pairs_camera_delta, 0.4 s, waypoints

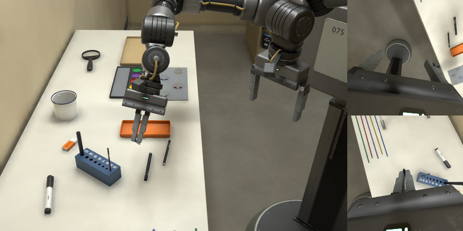R -96 58 1037, -23 97 1, -97 -23 2, 5. L 238 -25 928, 0 81 58, -70 -42 58, 110. Camera 834, 0 -81 -58

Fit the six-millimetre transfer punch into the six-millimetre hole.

R: position x=-80 y=-22 z=+0 rotation rx=-21.4 ry=+5.1 rz=+8.2 grip=-5 | L: position x=+0 y=+0 z=+0
